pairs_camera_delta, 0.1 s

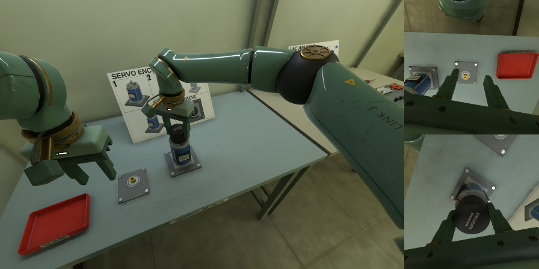R -81 -6 518, 1 74 67, -92 -26 29, 57. L -229 91 340, 1 73 69, -98 14 -14, 48. Base. Camera 1357, 0 -73 -69

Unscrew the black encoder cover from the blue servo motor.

R: position x=-1 y=-2 z=-1 rotation rx=+0.0 ry=-11.0 rz=-10.0 grip=-12 | L: position x=+0 y=+0 z=+0 | base forward=+0 left=+0 turn_left=+0.0
